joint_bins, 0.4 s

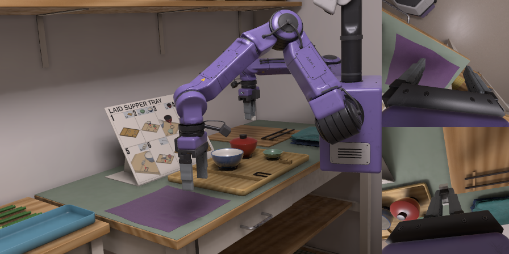R joints 138 69 49 99 -38 -113 -100, 484 -401 937, 1 -1 -100, -32 -95 1, 19. L joints 154 -11 -38 112 48 -66 -32, 418 423 923, 0 0 -100, 0 100 0, 94. Torso joints 631. Base. Camera -33 1514 1304, 38 -91 -20, -93 -37 -7

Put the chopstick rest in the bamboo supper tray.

120 97 140 153 134 151 165 0 128 128 128 128 128 129 128 255 129 128 128 128
